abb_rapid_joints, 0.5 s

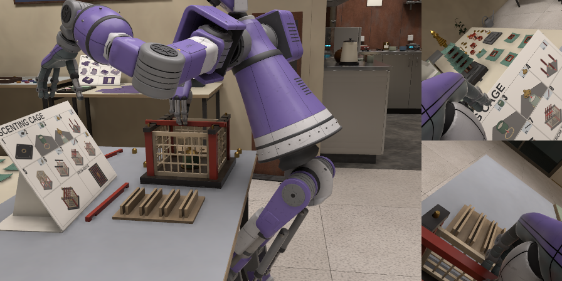R joints 96 22 -83 134 76 -64 1, 234 92 201, 1 1 -100, -32 95 1, 9, tips 15 35 124, 23 59 125, 7 59 125, -10 42 61. L joints -37 72 86 123 86 -78 15, 368 440 326, 0 0 -100, -100 0 0, 96, tips 15 12 123, 21 -106 124, 4 -106 125, -13 -107 122. Torso joints 434. Base. Camera -547 1184 481, 51 -82 -25, -85 -52 -2
T_ROB_R: MoveAbsJ [96.3,21.7,-82.9,133.7,75.7,-64.5,0.6], vmax, fine, tool0;
T_ROB_R: g_MoveTo 8.7;
T_ROB_R: Set_thumb [15.3,35.2,124.4];
T_ROB_R: Set_index [23.5,58.9,125.3];
T_ROB_R: Set_middle [6.7,58.9,125.2];
T_ROB_R: Set_ring [-9.6,41.5,61.4];
T_ROB_L: MoveAbsJ [-37.2,71.7,86.4,122.7,85.6,-77.5,14.7], vmax, fine, tool0;
T_ROB_L: g_MoveTo 96.0;
T_ROB_L: Set_thumb [15.0,12.0,123.1];
T_ROB_L: Set_index [21.1,-105.7,124.2];
T_ROB_L: Set_middle [4.0,-106.2,125.3];
T_ROB_L: Set_ring [-12.6,-106.9,121.5];
Set_torso [434.2];
Set_base [0.0,0.0,0.0];

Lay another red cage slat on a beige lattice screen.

T_ROB_R: MoveAbsJ [94.7,22.4,-84.0,133.3,74.6,-63.4,-1.0], vmax, fine, tool0;
T_ROB_R: g_MoveTo 0.0;
T_ROB_R: Set_thumb [15.9,40.4,122.8];
T_ROB_R: Set_index [23.0,56.0,124.5];
T_ROB_R: Set_middle [6.5,56.4,124.3];
T_ROB_R: Set_ring [-9.6,41.6,61.4];
Set_base [0.1,0.1,0.0];
